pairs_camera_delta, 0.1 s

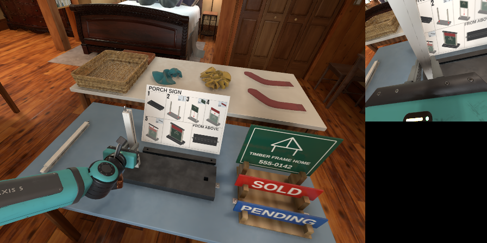R -200 94 718, 15 -31 94, 98 16 -10, 24. Camera 728, 5 -76 -65

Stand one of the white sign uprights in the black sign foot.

position x=+0 y=+0 z=+1 rotation rx=-0.1 ry=+0.0 rz=+0.0 grip=+23
